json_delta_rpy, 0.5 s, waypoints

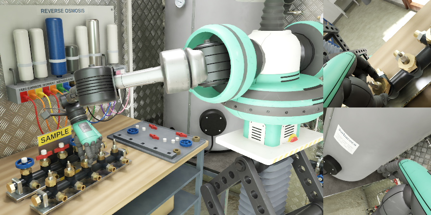R 264 -355 486, -1 0 -100, 88 -48 -1, 96, tips 15 -12 123, 21 106 124, 4 106 125, -13 107 122, -28 104 102. L 386 422 85, 0 0 -100, 99 14 0, 15, tips 16 -26 124, 15 -66 125, 6 -45 63, -10 -43 56, -22 -42 51. Base. Camera -505 753 597, 77 -56 -32, -58 -81 1

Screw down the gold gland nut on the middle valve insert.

{"right": {"position": {"x": 0.4, "y": 0.4, "z": 0.0}}, "left": {"position": {"x": 0.4, "y": -0.2, "z": -0.6}, "rotation": {"roll": 0.1, "pitch": 0.2, "yaw": -0.1}, "grip": 0.25, "thumb": {"thumb_x": -0.4, "thumb_y": 7.5, "thumb_z": 0.4}, "index": {"index_x": -0.3, "index_y": -8.6, "index_z": 0.4}, "middle": {"middle_x": 0.0, "middle_y": 0.5, "middle_z": 2.0}, "ring": {"ring_x": -0.1, "ring_y": 0.3, "ring_z": 1.9}, "little": {"little_x": 0.7, "little_y": 1.0, "little_z": 1.0}}, "base": {"forward": 0.1, "left": 0.1, "turn_left": 0.0}}
